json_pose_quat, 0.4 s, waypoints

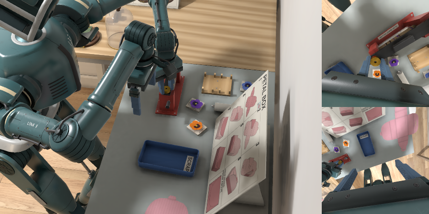R 410 -74 367, 0 0 -100, 0 -100 0, 110. L 377 213 115, 1 0 -100, 64 77 1, 27. Base. Camera 765 -936 1305, -23 65 -73, 95 31 -3
{"right": {"position": [0.410, -0.074, 0.367], "rotation": [0.000, 1.000, 0.000, 0.000], "gripper": 0.110}, "left": {"position": [0.377, 0.213, 0.115], "rotation": [0.005, 0.339, 0.941, 0.002], "gripper": 0.027}, "base": [0.000, 0.000, 0.000]}

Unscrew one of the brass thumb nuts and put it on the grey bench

{"left": {"position": [0.377, 0.212, 0.115], "rotation": [0.004, -0.147, 0.989, -0.002], "gripper": 0.024}, "base": [-0.001, 0.000, 0.000]}
